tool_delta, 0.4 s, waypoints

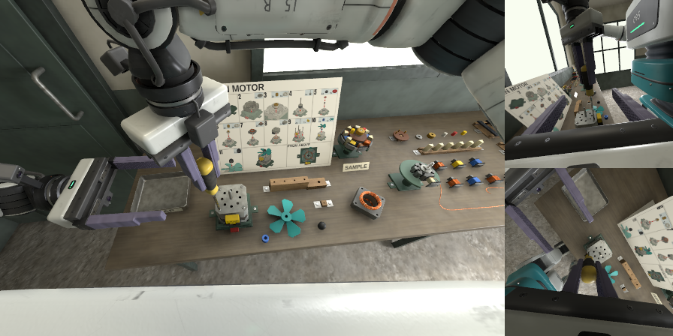R -89 294 193, 0 100 0, 61 0 80, 28. L -179 316 183, 99 5 10, 10 0 -100, 112. Base. Head -1 54. Camera 1353, 0 81 59, 100 0 0

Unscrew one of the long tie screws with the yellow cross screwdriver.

R500502499500500609472 L500500500500500500500 B500500500 E500500
